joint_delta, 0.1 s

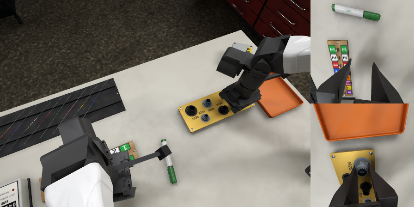R joints 26 18 104 58 90 -61, 364 -194 35, 0 0 -100, -100 5 0, 29. L joints 2 3 106 71 89 72, 332 246 102, 0 -1 -100, -94 34 -1, 51. Camera 241 217 612, 42 -23 -88, -52 -85 -3

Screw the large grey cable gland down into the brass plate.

R481530460511500721490
